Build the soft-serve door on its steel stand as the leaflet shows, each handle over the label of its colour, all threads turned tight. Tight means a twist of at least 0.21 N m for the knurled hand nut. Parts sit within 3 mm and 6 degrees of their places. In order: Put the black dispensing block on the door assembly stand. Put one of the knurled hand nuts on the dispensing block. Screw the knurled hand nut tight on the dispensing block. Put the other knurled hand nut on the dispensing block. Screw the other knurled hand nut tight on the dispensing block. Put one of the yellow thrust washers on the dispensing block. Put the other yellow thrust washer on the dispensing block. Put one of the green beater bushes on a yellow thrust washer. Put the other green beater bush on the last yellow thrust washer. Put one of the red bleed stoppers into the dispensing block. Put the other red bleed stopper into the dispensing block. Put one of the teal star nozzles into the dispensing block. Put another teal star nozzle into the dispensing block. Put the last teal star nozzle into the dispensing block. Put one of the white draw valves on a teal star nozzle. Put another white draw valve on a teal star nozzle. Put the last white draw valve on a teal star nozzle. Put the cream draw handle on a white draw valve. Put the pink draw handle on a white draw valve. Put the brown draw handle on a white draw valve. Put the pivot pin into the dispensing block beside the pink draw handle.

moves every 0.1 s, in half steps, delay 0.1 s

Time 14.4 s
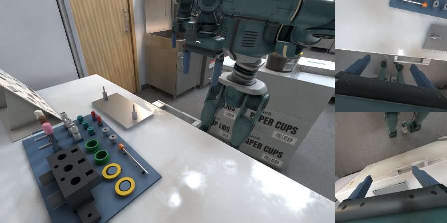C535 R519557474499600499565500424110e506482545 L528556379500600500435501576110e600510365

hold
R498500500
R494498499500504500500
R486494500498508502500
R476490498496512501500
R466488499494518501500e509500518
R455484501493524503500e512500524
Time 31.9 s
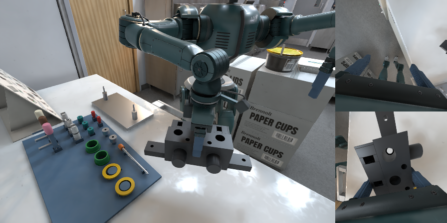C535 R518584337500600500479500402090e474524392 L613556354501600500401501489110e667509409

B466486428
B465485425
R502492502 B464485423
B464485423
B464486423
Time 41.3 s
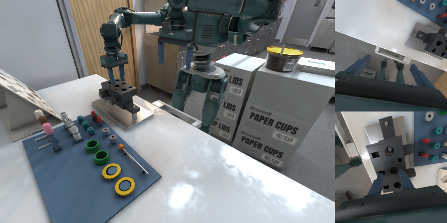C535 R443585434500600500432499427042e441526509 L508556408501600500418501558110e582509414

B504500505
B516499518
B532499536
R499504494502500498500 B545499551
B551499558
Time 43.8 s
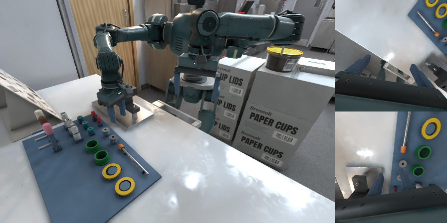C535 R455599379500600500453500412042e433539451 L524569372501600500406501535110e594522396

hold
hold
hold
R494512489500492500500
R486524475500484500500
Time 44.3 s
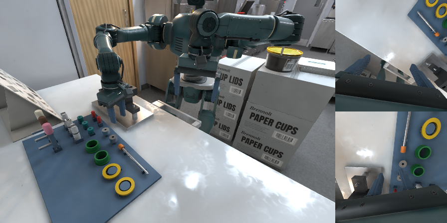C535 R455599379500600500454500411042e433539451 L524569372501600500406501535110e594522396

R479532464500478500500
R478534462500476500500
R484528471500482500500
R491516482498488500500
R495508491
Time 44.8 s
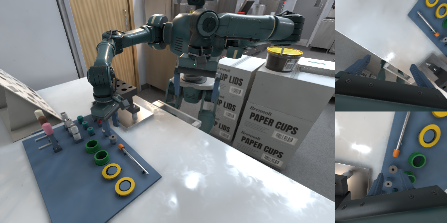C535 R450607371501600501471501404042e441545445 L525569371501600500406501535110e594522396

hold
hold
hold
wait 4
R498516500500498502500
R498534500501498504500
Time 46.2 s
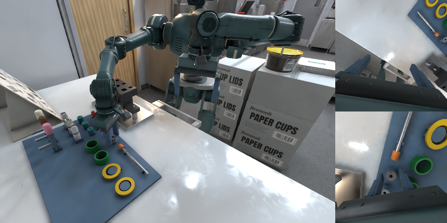C535 R449617370499600500473500404042e444550444 L524569372501600500406501535110e594522396

hold
R500500500
R500500500500500500460
R500500500500500500460
R502500500500500500464
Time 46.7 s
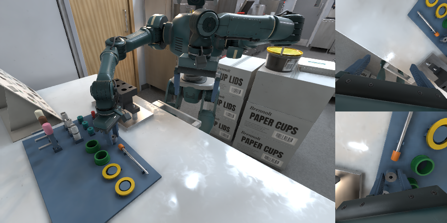C535 R449618370499600500473500404032e444551444 L525569372501600500406501535110e594522396

hold
hold
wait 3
R500500502
hold
hold
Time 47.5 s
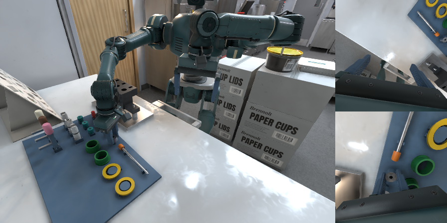C535 R449618370498600500473500404027e444551444 L525569371501600500406501535110e594522396

hold
R500478500
R501458504500498500500
R508444524500490500500
R519444548500480500500
R524446565500474498500
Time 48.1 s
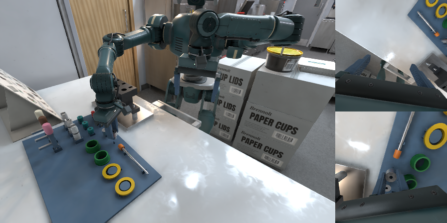C535 R450610372498600500476500403027e440546446 L525569371501600500406501535110e594522396

R529448575500470498500
R529450575502468498500
R530450578502466498500
R530450578502466498500
R529452575502468498500
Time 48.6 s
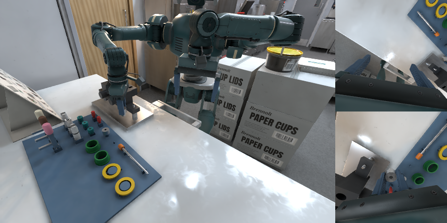C535 R458596392499600499505499400027e425538460 L525569371501600500406501535110e594522396

R528460569500470498500
R523474558500474498500
R514496537502484498500
R506516513
R502518502
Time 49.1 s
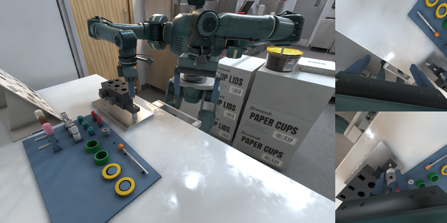C535 R464588409500600499529499404027e419535469 L525569372501600500406501535110e594522396

hold
hold
hold
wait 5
R500512498498500502500e502496498
R499522496
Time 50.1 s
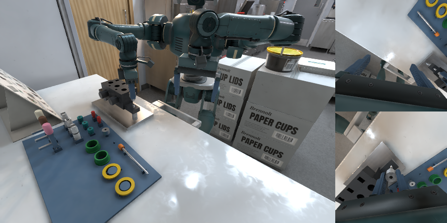C535 R464590409500600500529500404027e419536469 L524569371501600500406501535110e594522396

R498522498
R500520500
R500518500
R500516500
R500514500
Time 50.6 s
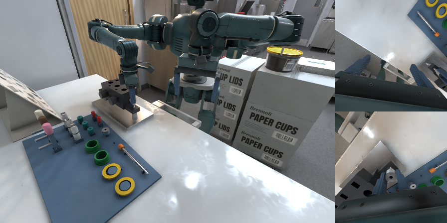C535 R464596408499600499529499404027e419537469 L524569372501600500406501535110e594522396

R502512500
hold
hold
R500500498
hold
R500500498498506500500
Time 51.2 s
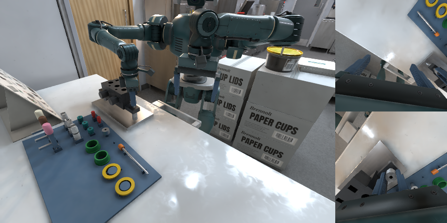C535 R464599408499600499529500404027e419538468 L524569372501600500406501535110e594522396

R500500498498544500500
R500500498498586500500
R500500498498604500500
R500500498498606500500e503496496
R500500498498608500500
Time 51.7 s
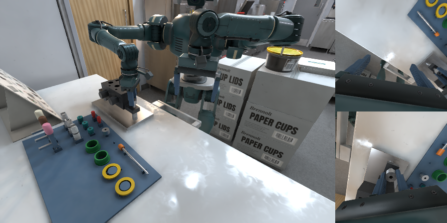C535 R464599409499600499477499403026e419538468 L524569372501600500406501535110e594522396

R500500498498608500500
R501500496498608502500e502492498
R501500496498608502500
R501500496498608502500
R499500496496608501500
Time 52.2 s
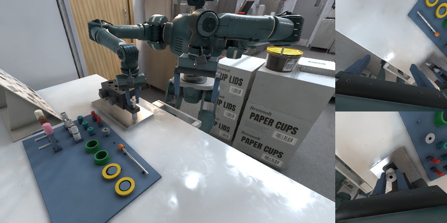C535 R464599409499600500405499469026e419537468 L525569372501600500406501535110e594522396

R499500496496608501500
R499500496498610502500
R499500496498608502500e502490498
R499500496498608502500
R496500497498608502500
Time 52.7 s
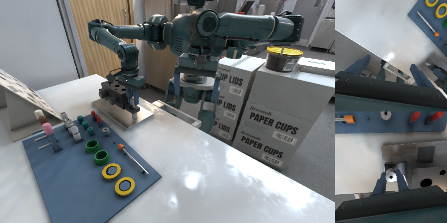C535 R464599409500600500424500565026e419537468 L524569372501600500406501535110e594522396

R496500497498608502500
R496500497500608502500
R496500497500606502500e502490498
R496500497498608502500
R496500499498602502511
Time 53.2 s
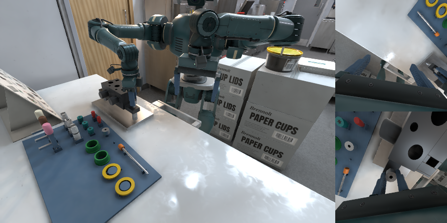C535 R464599408500600500514500599026e419535468 L525569372501600500406501535110e594522396

R496500499500564502500
hold
hold
R500500500500500500500
hold
hold
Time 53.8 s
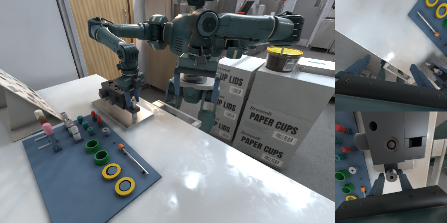C535 R464599408499600499559501581037e419535468 L524569372501600500406501535110e594522396

R500500502500456500500
R498500502500412500500
R498500500500398500500
R500500500502398500500e500498500
R500500500502398500500
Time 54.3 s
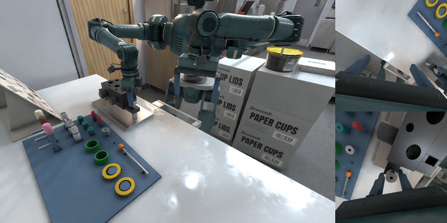C535 R464599408499600499501501600037e419536468 L524569372501600500406501535110e594522396

R500500500500398500500
R500500500500398500500
R500500500500398500500
R500500500500398500500
R500500500500398500500e500500500
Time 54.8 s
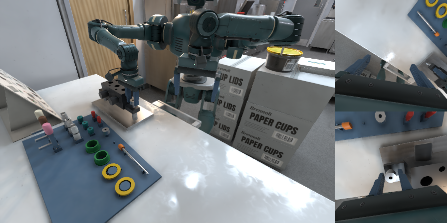C535 R464599408499600499418500557037e419537468 L525569372501600500406501535110e594522396

R500500500502398502500
R500500500502398502500
R500500500500398500500
R500500500500398500500e500500500
R500500500502398500500
